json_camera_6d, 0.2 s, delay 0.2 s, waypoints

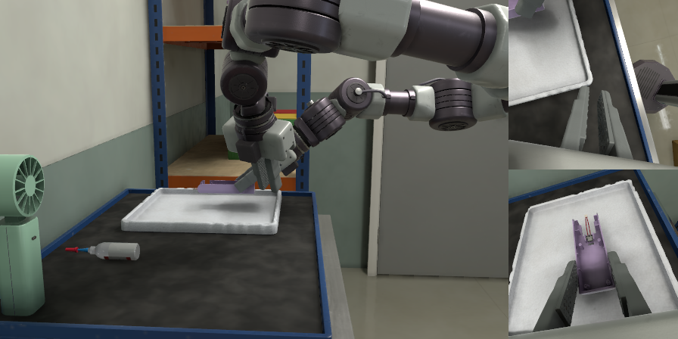R -34 35 1120, -78 61 14, 3 -18 98, 40. L 30 35 926, 20 78 59, 84 18 -51, 14. Camera 308, 0 -98 -20
{"right": {"position": [-0.034, 0.035, 1.120], "rotation": [-0.626, -0.769, -0.127, 0.027, -0.185, 0.982], "gripper": 0.040}, "left": {"position": [0.030, 0.035, 0.926], "rotation": [0.506, -0.599, 0.621, 0.840, 0.178, -0.512], "gripper": 0.014}}

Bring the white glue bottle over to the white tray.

{"right": {"position": [-0.035, 0.065, 1.126], "rotation": [-0.629, -0.768, -0.125, 0.025, -0.181, 0.983], "gripper": 0.001}, "left": {"position": [0.030, 0.035, 0.927], "rotation": [0.505, -0.599, 0.622, 0.841, 0.181, -0.510], "gripper": 0.014}}
